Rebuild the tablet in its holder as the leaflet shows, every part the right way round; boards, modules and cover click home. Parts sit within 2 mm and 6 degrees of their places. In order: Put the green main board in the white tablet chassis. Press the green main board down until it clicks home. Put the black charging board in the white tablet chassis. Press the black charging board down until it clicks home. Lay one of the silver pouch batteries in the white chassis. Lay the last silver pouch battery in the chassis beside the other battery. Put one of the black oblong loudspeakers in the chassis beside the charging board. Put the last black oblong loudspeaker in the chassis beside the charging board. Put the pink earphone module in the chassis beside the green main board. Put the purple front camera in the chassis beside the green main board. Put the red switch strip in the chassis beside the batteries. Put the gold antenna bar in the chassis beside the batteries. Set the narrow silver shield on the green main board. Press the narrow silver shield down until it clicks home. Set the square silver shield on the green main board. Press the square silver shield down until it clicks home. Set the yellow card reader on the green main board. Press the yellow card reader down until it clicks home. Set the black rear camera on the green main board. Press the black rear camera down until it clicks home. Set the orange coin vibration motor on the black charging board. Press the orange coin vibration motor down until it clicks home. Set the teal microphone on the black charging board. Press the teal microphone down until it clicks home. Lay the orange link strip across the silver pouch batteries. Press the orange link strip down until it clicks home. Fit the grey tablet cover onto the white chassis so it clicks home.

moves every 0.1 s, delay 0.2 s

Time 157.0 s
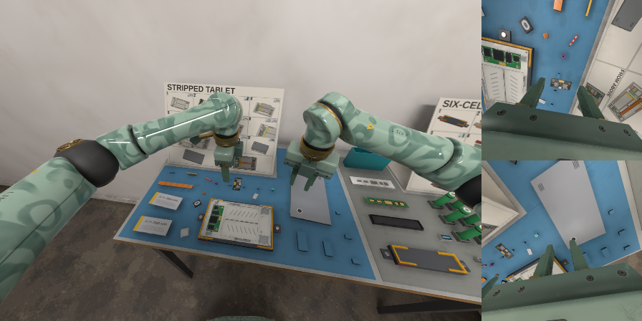C545 R546600323500600500582500442031e610560290 L494609340499600499515501599063e432562305 E500545

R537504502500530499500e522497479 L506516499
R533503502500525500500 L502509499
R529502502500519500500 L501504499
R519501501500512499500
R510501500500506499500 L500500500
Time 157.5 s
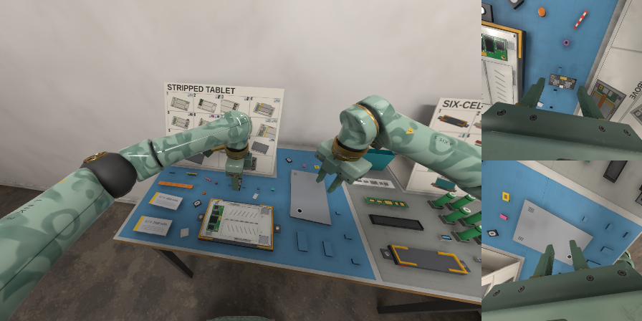C545 R564602324500600500545500411031e619560281 L498616340499600500515500599063e435567305 E500545

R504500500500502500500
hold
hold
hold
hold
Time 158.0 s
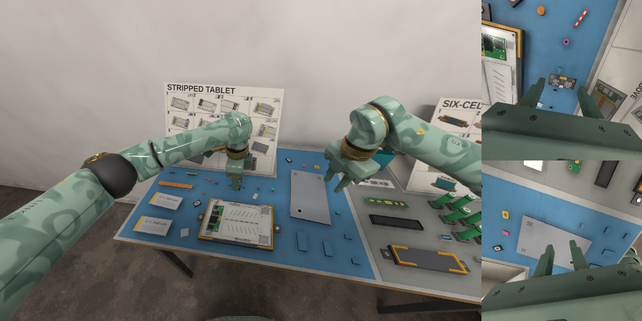C545 R568602325500600500537500407031e622560278 L498617340500600500515500599063e435567304 E500545

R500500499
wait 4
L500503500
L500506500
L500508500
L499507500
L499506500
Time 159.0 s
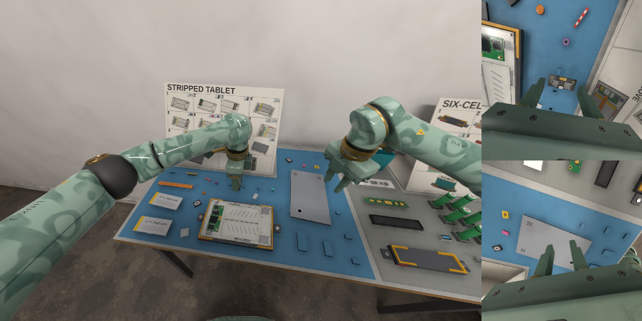C545 R568602324500600500537500407031e622560277 L498619341500600500515500599063e436568304 E500545

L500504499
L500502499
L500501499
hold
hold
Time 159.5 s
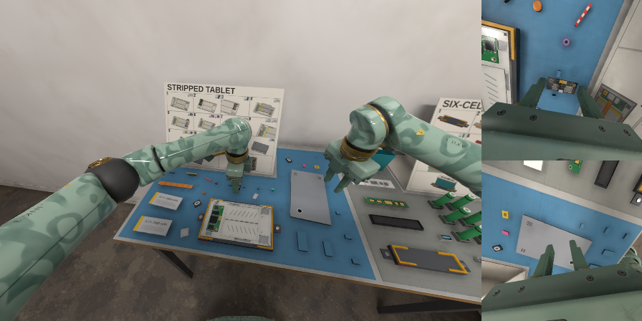C545 R568602324500600500537500407031e622560278 L498621341500600500515500599063e436570304 E500545

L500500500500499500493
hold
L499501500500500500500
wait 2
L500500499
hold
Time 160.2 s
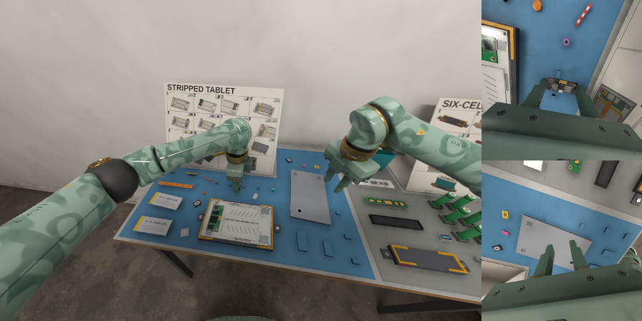C545 R568602324500600500537500407031e622560278 L498621341500600500515500599056e436570304 E500545

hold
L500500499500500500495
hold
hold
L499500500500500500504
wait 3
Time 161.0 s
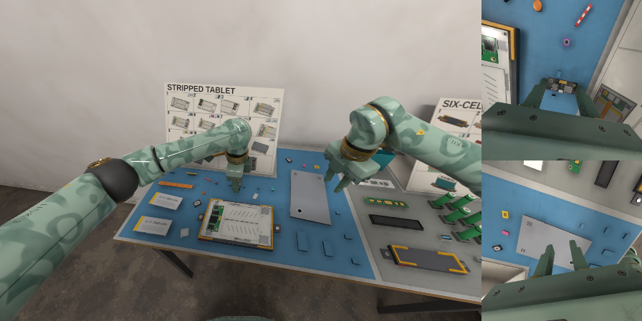C545 R568602324500600500537500407031e622560278 L498621341500600501515500599055e435570304 E500545

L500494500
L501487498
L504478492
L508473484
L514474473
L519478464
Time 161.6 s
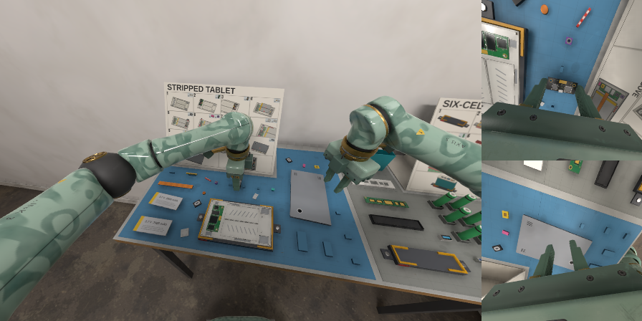C545 R568602324500600500537500407031e622560277 L499613337500600501515499599055e435565305 E500545

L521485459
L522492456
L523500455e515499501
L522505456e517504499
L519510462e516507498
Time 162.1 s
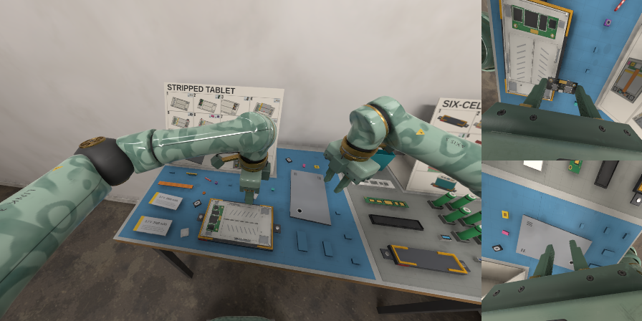C545 R568602324500600500537500407031e622560278 L510607317500600501515499599055e439559307 E500545

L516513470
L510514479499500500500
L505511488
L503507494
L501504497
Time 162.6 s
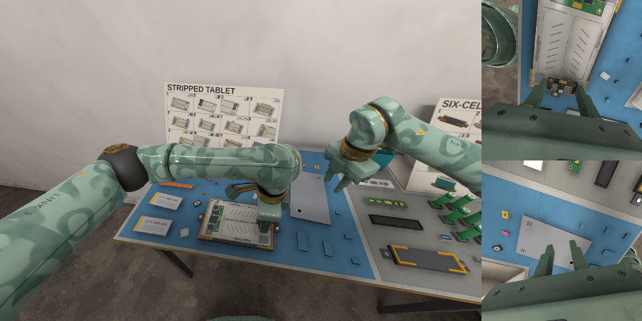C545 R568603324500600500537500407031e622560278 L517613303499600500515500599055e445562306 E500545

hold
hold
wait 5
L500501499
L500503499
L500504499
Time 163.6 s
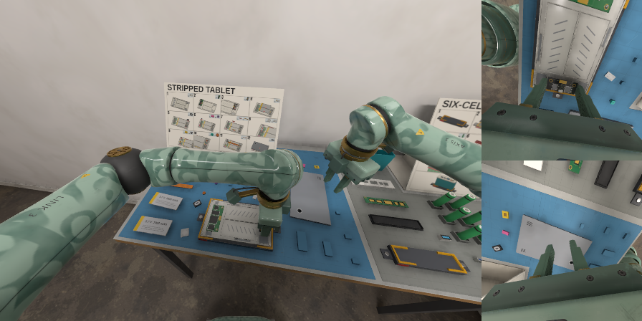C545 R568602325500600500537500407031e622560278 L518615302499600500515500599055e446564305 E500545

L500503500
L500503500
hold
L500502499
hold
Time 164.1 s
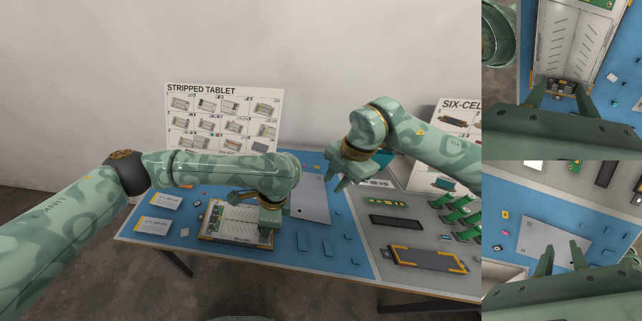C545 R568602325500600500537500407031e622560278 L518617302499600500515500599055e446565305 E500545

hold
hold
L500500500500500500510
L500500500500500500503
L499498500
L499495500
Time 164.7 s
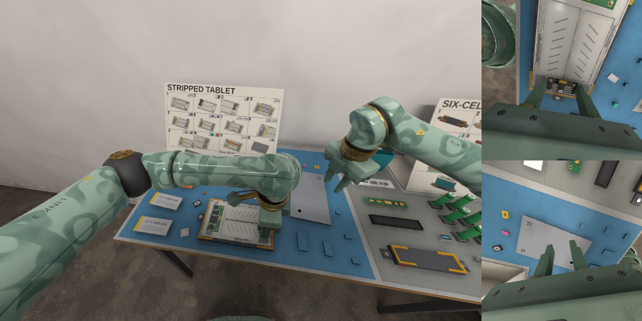C545 R568602325500600500537500407031e622560278 L518617302499600500515500599065e446566305 E500545

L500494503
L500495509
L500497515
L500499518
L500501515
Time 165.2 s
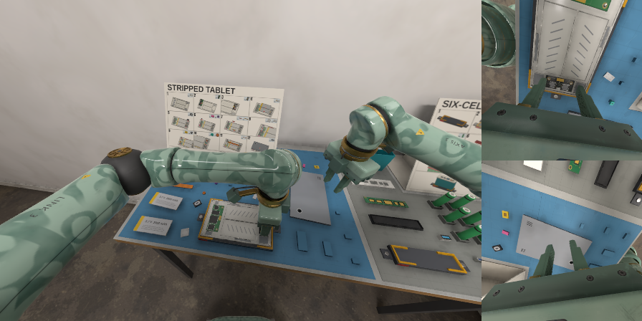C545 R568602325500600500537500407031e622560278 L518615305499600500515500599058e446564305 E500545

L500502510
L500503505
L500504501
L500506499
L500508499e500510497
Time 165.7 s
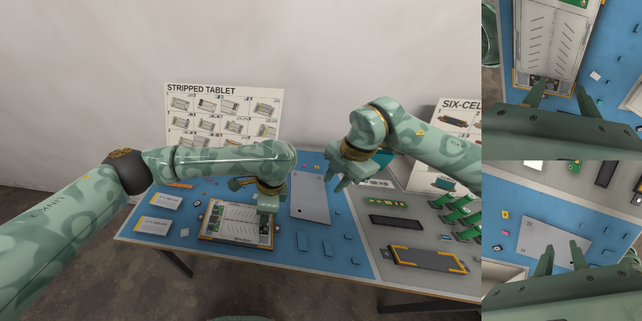C545 R568602325500600500537500407031e622560278 L518616311499600500515500599058e446565305 E500545

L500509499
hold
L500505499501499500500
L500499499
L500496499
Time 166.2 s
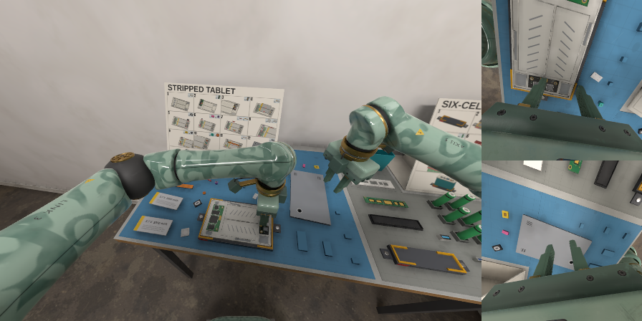C545 R568603325500600500537500407031e622560278 L518618311499600499515501599058e446567305 E500545

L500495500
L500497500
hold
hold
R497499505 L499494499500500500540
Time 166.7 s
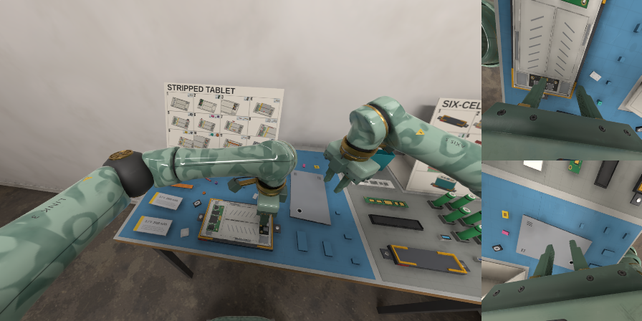C545 R568602324500600500537500407031e622560278 L518616311500600500514500599058e446566305 E500545

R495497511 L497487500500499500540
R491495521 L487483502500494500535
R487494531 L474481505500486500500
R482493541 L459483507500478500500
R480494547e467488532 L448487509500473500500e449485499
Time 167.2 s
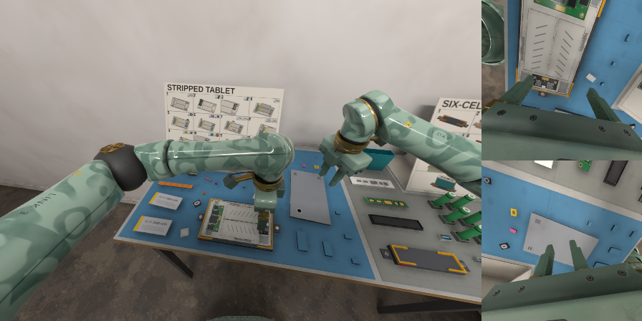C545 R564601333500600499537499407031e616559284 L512610312500600501504499600105e440560306 E500545

R479497550e463488531 L443491510500471500500e445489493
R479503551 L441494511499469500500e445490489
R480513548 L441497511499469500500e446491484
R483524542 L441500510499470501500e449493480
R488528531e466505513 L441502510499470501500
